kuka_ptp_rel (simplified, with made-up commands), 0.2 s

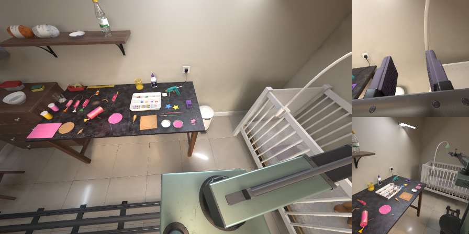R joints 79 172 177 101 -80 -92, 379 -729 502, 98 3 18, 3 -100 0, 46. Torso joints 749. Base. Camera 31 166 873, 62 -3 -78, -5 -100 0

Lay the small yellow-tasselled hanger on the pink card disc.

PTP_REL {A1 -0.12, A2 0.2, A3 0.2, A4 -0.13, A5 0.12, A6 0.01}
SET_base({forward -0.8, left 56.9, turn_left 0.01})
